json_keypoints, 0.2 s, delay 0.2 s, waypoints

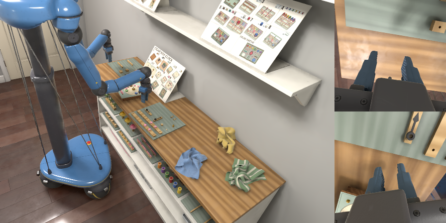R 503 -108 864, 0 1 -100, -72 -69 -1, 26. L 336 473 904, 6 4 -100, 25 -97 -3, 44. Base. Camera 117 -1449 1862, 31 73 -61, 94 -32 10
{"right": {"points": [502.7, -109.0, 983.7, 519.5, -92.3, 863.9, 486.7, -124.0, 863.6]}, "left": {"points": [329.2, 467.4, 1023.7, 344.5, 441.4, 903.2, 328.2, 503.7, 904.9]}, "base": [0.0, 0.0, 0.000]}

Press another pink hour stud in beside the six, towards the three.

{"right": {"points": [500.0, -209.7, 983.2, 516.7, -193.5, 863.3, 483.9, -225.3, 863.1]}, "left": {"points": [330.1, 466.8, 1024.1, 345.4, 440.9, 903.5, 329.1, 503.1, 905.2]}, "base": [0.2, 0.0, 0.000]}
